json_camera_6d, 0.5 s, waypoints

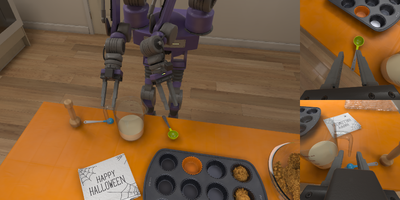R -164 16 887, -10 98 -15, -99 -8 14, 32. L 83 20 890, 32 93 17, -83 36 -43, 32. Camera 756, 0 -69 -72
{"right": {"position": [-0.164, 0.016, 0.887], "rotation": [-0.127, -0.157, -0.979, -0.987, -0.076, 0.140], "gripper": 0.032}, "left": {"position": [0.083, 0.020, 0.890], "rotation": [0.462, 0.004, -0.887, -0.828, 0.361, -0.430], "gripper": 0.032}}

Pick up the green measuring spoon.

{"right": {"position": [-0.164, 0.016, 0.886], "rotation": [-0.127, -0.155, -0.980, -0.987, -0.076, 0.140], "gripper": 0.032}, "left": {"position": [0.065, 0.059, 0.924], "rotation": [0.197, -0.014, -0.980, -0.958, 0.208, -0.195], "gripper": 0.032}}
